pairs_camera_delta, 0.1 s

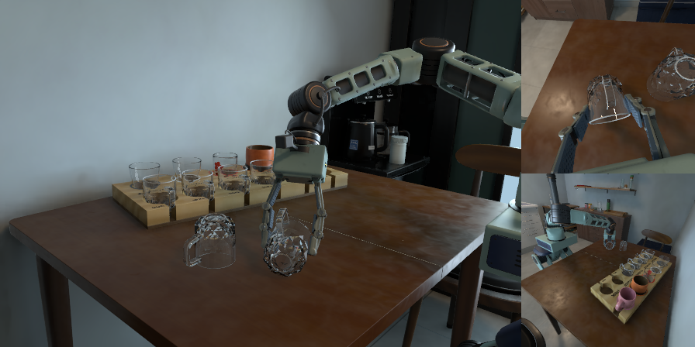R 54 125 807, -15 96 -24, -96 -9 25, 74. Camera 373, 2 -97 -26

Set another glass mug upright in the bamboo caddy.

position x=+0 y=-10 z=-2 rotation rx=+12.5 ry=+1.1 rz=-3.2 grip=-11
